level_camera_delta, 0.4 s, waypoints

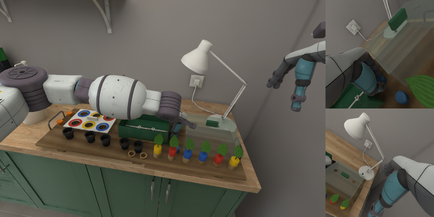R 391 205 427, 0 100 0, 13 0 99, 119, tips 21 -14 152, 30 130 154, 6 130 155. L 100 515 544, -7 100 3, -45 0 -89, 10, tips 22 -36 154, 23 -80 155, 8 -54 93. Base. Camera 1488, 4 56 82, 100 -8 0

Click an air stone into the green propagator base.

R500500500 L500495500500500500490t500493498i501508498m500500495 B500500500
